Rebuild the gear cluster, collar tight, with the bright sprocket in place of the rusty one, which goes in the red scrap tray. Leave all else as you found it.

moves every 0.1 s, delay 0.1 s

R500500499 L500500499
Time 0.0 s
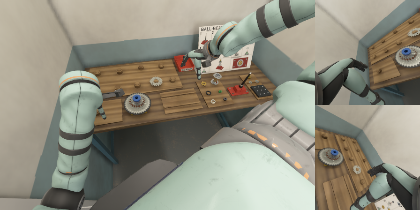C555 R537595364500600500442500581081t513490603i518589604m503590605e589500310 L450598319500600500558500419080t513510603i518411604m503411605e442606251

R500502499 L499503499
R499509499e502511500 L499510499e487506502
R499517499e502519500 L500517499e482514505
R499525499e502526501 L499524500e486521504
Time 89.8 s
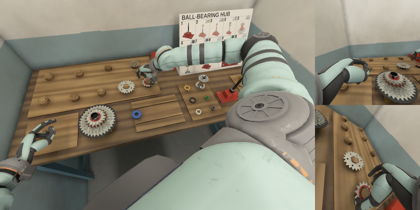C558 R490627366498600497419500559043t513501599i513577600m505536562e578558338 L427608288546571554561518423000t528435580i524408601m504466554e428618182

R467486460501497500500
R467486460500497500500
R467486460500496499500
R467486460501496499500
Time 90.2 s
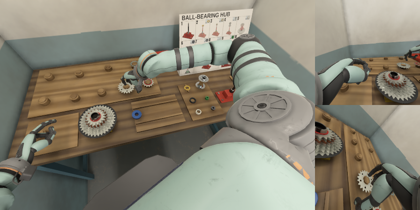C558 R475621349499600498416500554043t513501599i513577600m505536562e569561341 L427609288546571554561518423000t528435580i524408601m504466554e428618182

R466486460501497500500
R466488460501497500500
R467490459
R467494459500499500500e453506500
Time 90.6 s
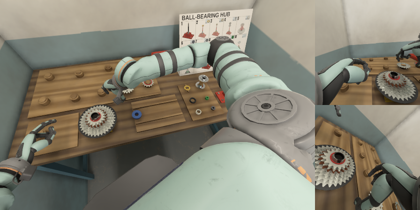C558 R460615332500600500414500550043t513501599i513577600m505536562e553565344 L427609288546571554562518423000t528435580i524408601m504466554e428618182

R467498461500499500500
R472503467
R479507474
R489512485
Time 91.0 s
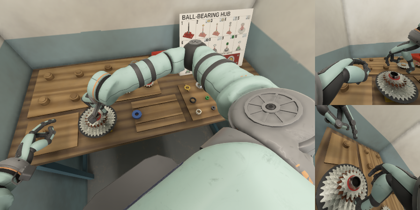C558 R446615315501600500413501550043t513501599i513577600m505536562e531569341 L427608288546571554562518423000t528435580i524408601m504466554e428618182

R498513495
R501509499
hold
hold
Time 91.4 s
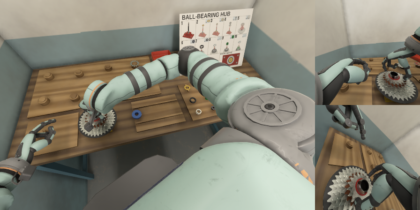C558 R445619313500600500413500550043t513501599i513577600m505536562e530572340 L427608288546571554561518423000t528435580i524408601m504466554e428618182

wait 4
R502500500
hold
R501500500
hold
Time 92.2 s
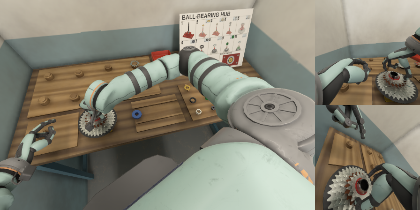C558 R445619314500600500413500550043t513501599i513577600m505536562e530572340 L427608288546571554561518423000t528435580i524408601m504466554e428618182

hold
R500502499
R500505499
R501506499
R501505499
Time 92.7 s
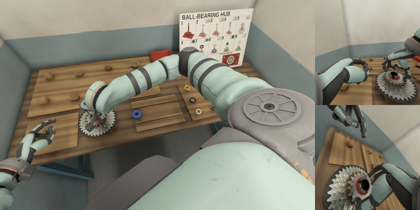C558 R445621314500600500413500550043t513501599i513577600m505536562e530573340 L427608288546571554561518423000t528435580i524408601m504466554e428618182

R501504499
R501503499
hold
hold
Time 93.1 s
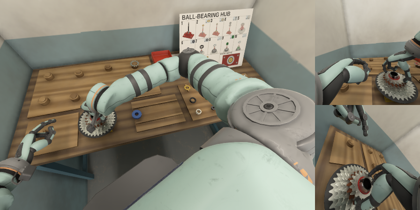C558 R445622314500600500413500550043t513501599i513577600m505536562e531574339 L427608288546571554561518423000t528435580i524408601m504466554e428618182

Rt500502500i500498500
Rt500506500i500494500m500500499
Rt500507500i500493500m500500498
Rm500500497
hold
R500502500m500500497
Rt501504500i501495500
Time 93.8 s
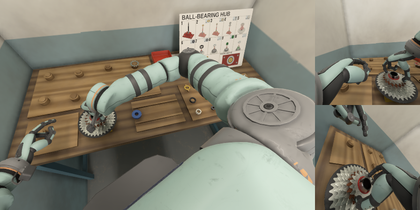C558 R445621314500600500413500550037t513505599i512574599m505536559e531574340 L427608288546571554561518423000t528435580i524408601m504466554e428618182

Rt501505500i501494500m500500497
Rt501506500i501493500
Rm500500498
Rt500507499i500492499m500500498
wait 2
R501501500m500501498
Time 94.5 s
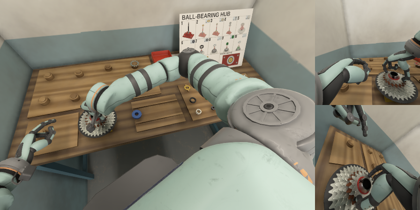C558 R445621314500600500413500550036t513506599i512573599m505536555e531574339 L427608288546571554561518423000t528435580i524408601m504466554e428618182

R501500500
R500499500
R500497499
R501496499
R501496499
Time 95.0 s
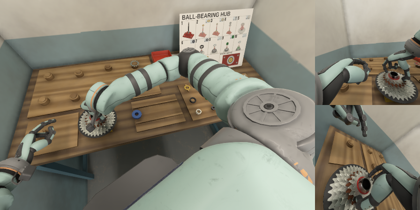C558 R445621314500600500413500550037t513506599i512573599m505537553e530573339 L427608288546571554561518423000t528435580i524408601m504466554e428618182

R501496499
R500496499
hold
hold
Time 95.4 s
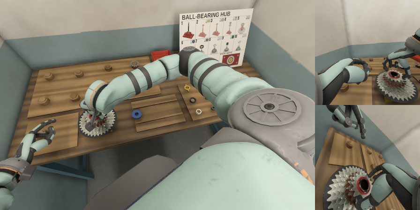C558 R445619314500600500413500550037t512506599i512573599m505537553e530572340 L427608288546571554561518423000t528435580i524408601m504466554e428618182

hold
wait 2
R501498500498498500500
R501497500497496500500
R500495500
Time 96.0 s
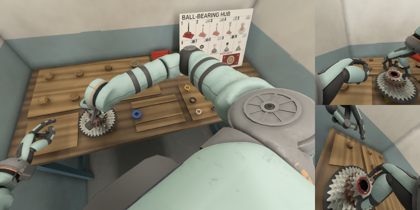C558 R445618314500600497412502547037t512506599i512573599m505537553e531571340 L427608288546571554561518423000t528435580i524408601m504466554e428618182

R500493500
R501493500
R501493499
R501492499
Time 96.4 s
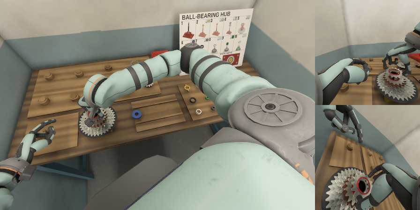C558 R445616314500600497411502546037t512506599i512573599m505537553e531570341 L427608288546571554561518423000t528435580i524408601m504466554e428618182

R501492500
hold
R500499499
hold
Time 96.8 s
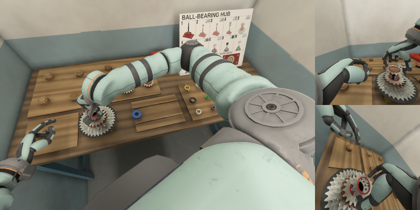C558 R445613314500600497411502547037t512506599i512573599m505537553e531568341 L427608288546571554561518423000t528435580i524408601m504466554e428618182

hold
hold
R493500506
R484500514
R475500522
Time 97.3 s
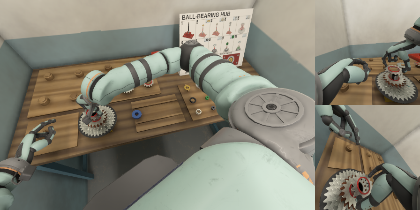C558 R444613315500600497411502546037t512506599i512573599m505537553e530568341 L427608288546571554561518423000t528435580i524408601m504466554e428618182

R468501528
R464506530
R463512530501499501500
R465517528
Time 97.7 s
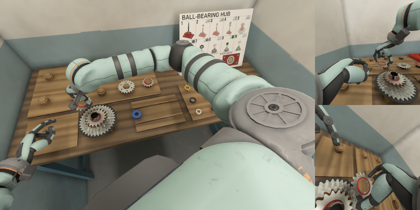C558 R430614327501600496411503546037t512506599i512573599m505537553e522567339 L427608288546571554562518423000t528435580i524408601m504466554e428618182

R468520525
R473519520
R479516516
R484511512
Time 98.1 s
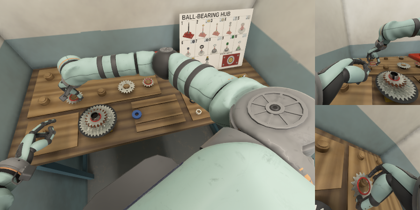C558 R416622338501600497411502546037t512506599i512573599m505537553e510570333 L427608288546571554562518423000t528435580i524408601m504466554e428618182

R490507507
R495504503
Rt499508499i502492499
hold
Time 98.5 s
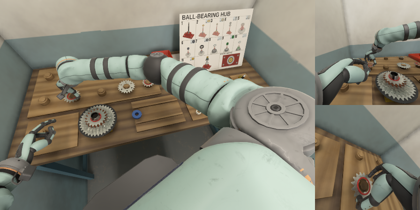C558 R411626342500600497411502546037t512506599i512573599m505537553e505571329 L427608288546571554562518423000t528435580i524408601m504466554e428618182

hold
hold
R497504506499500499500
R494509511498500497500
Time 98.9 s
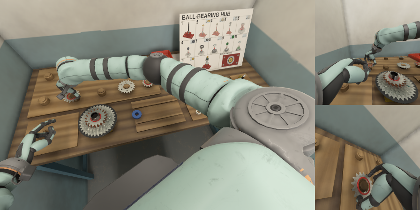C558 R411626342500600497411501546037t512506598i513573599m505537553e505571329 L427608288546571554561518423000t528435580i524408601m504466554e428618182

R493510512497500497500
R493509511497500497500
R496507507498500498500
R500505502499500498500t501508500
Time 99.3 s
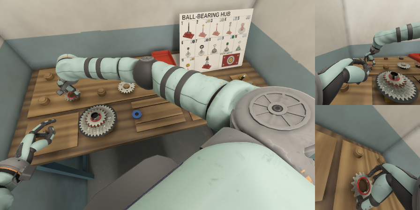C558 R408630347505600493411508545037t512506598i513573599m505537553e496570322 L427608288546571554562518423000t528435580i524408601m504466554e428618182

R501504499
R501503499
hold
R502500498
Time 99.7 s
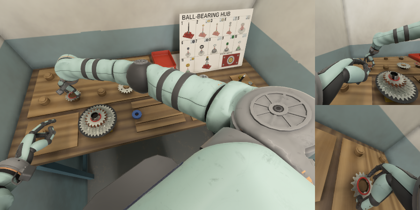C558 R407632347507599492411510545037t512506599i513573599m505537553e494570320 L427608288546571554562518423000t528435580i524408601m504466554e428618182

hold
R502500499501500501500
R503500499504500504500
R503501498506500506500
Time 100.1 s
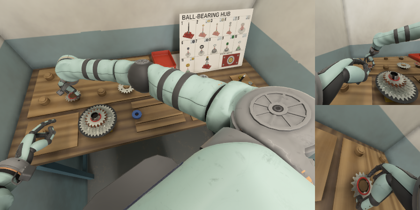C558 R408632347506600492411509545037t512506599i513573599m505537553e495571321 L427608288546571554561518423000t528435580i524408601m504466554e428618182

R502501499504500504500
R500501500
hold
R500501499
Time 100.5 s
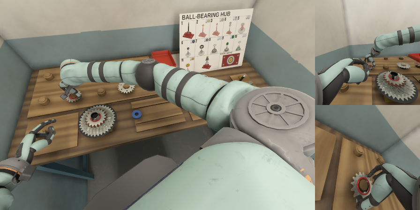C558 R408633347501600498411501546037t512506599i513573599m505537553e499573323 L427608288546571554561518423000t528435580i524408601m504466554e428618182

Rt502508499i500492499
hold
hold
hold
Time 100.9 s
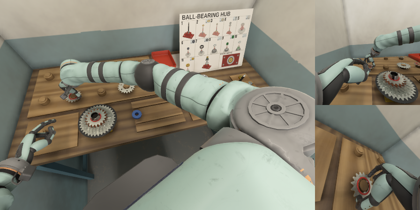C558 R408633347501600498411501546037t513506599i513573599m505537553e499573323 L427608288546571554561518423000t528435580i524408601m504466554e428618182

Rt500504500i500496500
Rt499500500i501500500
Rt500499501i500501501
Rt500499502i500502503
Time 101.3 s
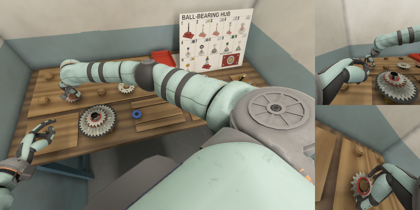C558 R408633347501600498411501546037t513505599i513573599m505537553e499573323 L427608288546571554561518423000t528435580i524408601m504466554e428618182

Rt500498503
Ri500502502
hold
Rt500499501i500503501
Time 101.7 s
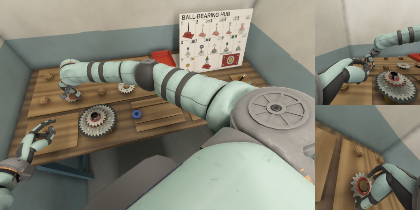C558 R408633347500600498411501546039t513504601i512573602m505537553e499573324 L427608288546571554561518423000t528435580i524408601m504466554e428618182

hold
Ri500504501
R502496499e502495504
R504486498500501500500i501503500e507491510
R511477490500504500500m500500501
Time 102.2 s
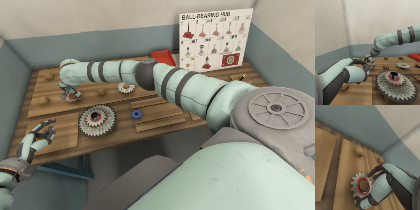C558 R408632347500600498411501546041t513503602i512577603m505537553e499572324 L427608288546571554561518423000t528435580i524408601m504466554e428618182

R524475479500510500500t500499499m500499505
R533475472501514500500t500498499m500500505
R536476469501515500500m500500505
R536479468500513499500t500498500m500500505
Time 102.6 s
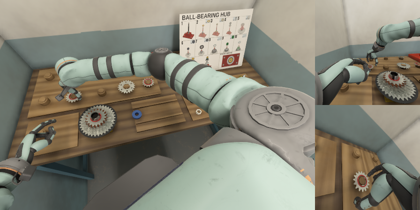C558 R417622339500600499418500557042t513502601i513578602m505537556e510569333 L427608288546571554561518423000t528435580i524408601m504466554e428618182

R537482467500511499500i499500500e517495510
R539488465500508499500t500499500m500500503e517496509
R540495465e517499507
R535501469
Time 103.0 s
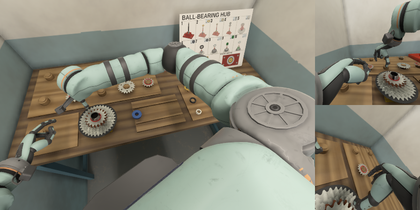C558 R435614323499600500429499570044t513500601i513578602m505537562e521568339 L427608288546571554561518423000t528435580i524408601m504466554e428618182

R528507475
R518512484
R508514492
R502512497
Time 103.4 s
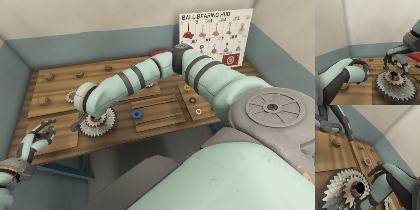C558 R445616314499600500429500570045t513500601i512578602m505537562e524570339 L427608288546571554561518423000t528435580i524408601m504466554e428618182

hold
hold
R501500500
Ri500501500
hold
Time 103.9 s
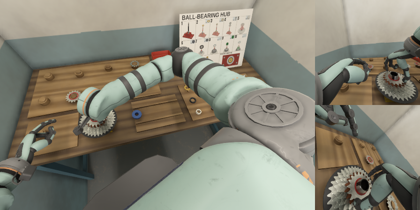C558 R445619314500600500429500570045t513500601i512578602m505537562e525572339 L427608288546571554561518423000t528435580i524408601m504466554e428618182

hold
R500503499500501500500
R500505499
R501506500
R501505500
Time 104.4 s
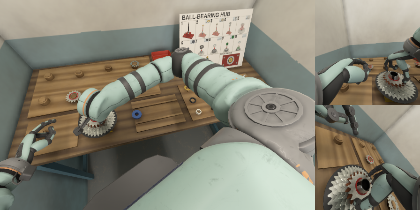C558 R445621314500600499429501571045t513500601i512579602m505537562e525573338 L427608288546571554561518423000t528435580i524408601m504466554e428618182

R501504500
R501503499t499500500
hold
hold
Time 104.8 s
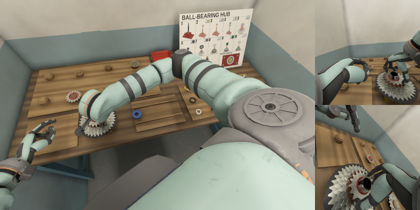C558 R445622314500600500429500571045t513500601i512579602m505537562e525574338 L427608288546571554561518423000t528435580i524408601m504466554e428618182

Rt500502498i501497497
Rt500505494i500495494
Ri500495494
Rt500505494i500496496
Rt500503502i500494502
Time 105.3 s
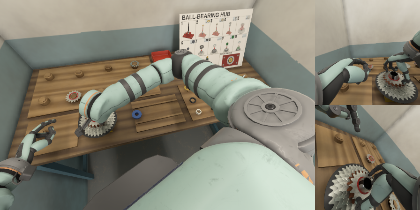C558 R445622314500600499429501571043t512502597i512578597m505537562e525574338 L427608288546571554561518423000t528435580i524408601m504466554e428618182

R500500500t500507503i501489503m500500498
Rt500510503i501486502m500500497
Rt501512501
Rt501513499m500500497
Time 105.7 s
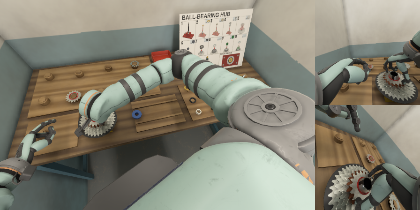C558 R445622314500600500429500571043t512501599i512576599m505537560e525574338 L427608288546571554561518423000t528435580i524408601m504466554e428618182

Ri501489499
Rm500500497
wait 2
R500500500t500510499i501487499m500500498
R500499500
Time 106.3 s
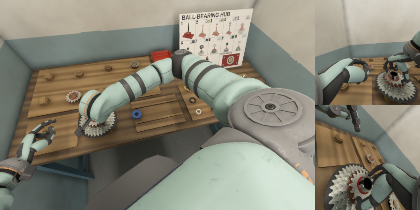C558 R445622314500600499429501571042t513503599i512578599m505537556e525574338 L427608288546571554561518423000t528435580i524408601m504466554e428618182

R500498500
R500497500m500500498
R500495500
R500494500
